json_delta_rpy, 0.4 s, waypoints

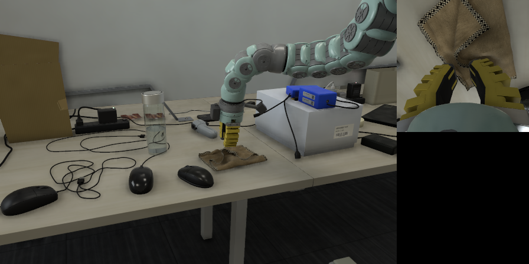R 556 189 62, 16 -2 -99, -94 31 -16, 20. Camera -242 732 437, 82 -46 -35, -49 -87 0

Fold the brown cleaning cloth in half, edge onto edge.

{"arm": {"position": {"x": -43.1, "y": 4.0, "z": 15.9}, "rotation": {"roll": 1.3, "pitch": 9.1, "yaw": -25.8}, "grip": 0.21}}
